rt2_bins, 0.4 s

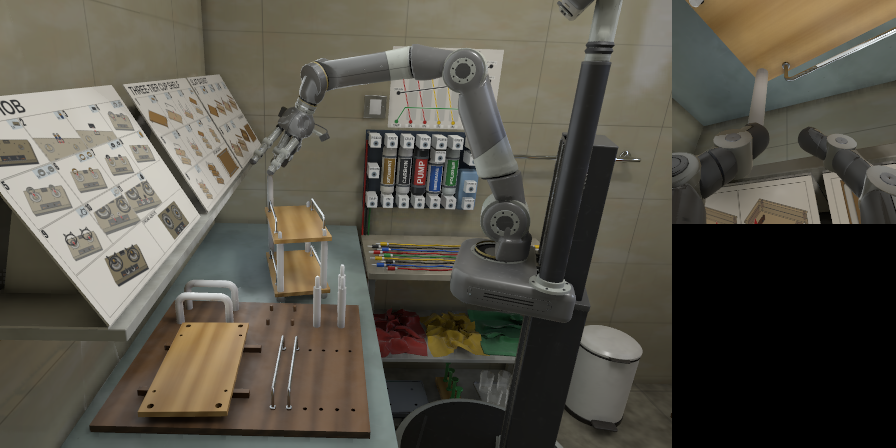R 719 15 359, 43 2 -90, -1 100 2, 23, tips 0 -24 175, 30 122 159, 0 22 178, -30 121 160. Camera 68 1226 647, 34 -88 -33, -93 -37 3

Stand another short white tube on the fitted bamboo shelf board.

0 68 164 112 125 135 146 216 128 128 128 128 129 127 128 128 128 128 129 128
